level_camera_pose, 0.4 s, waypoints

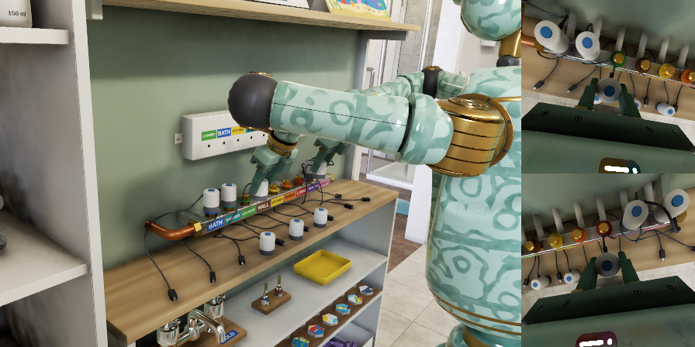R 187 349 1218, -31 91 27, 66 0 76, 36. L 16 354 1031, -32 91 27, 66 0 76, 36. Base. Camera 515, 1 30 96, 100 -5 0
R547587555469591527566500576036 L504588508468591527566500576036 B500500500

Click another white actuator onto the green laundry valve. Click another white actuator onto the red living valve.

R535588565468590528565500576027 L496587520469591527566500575026
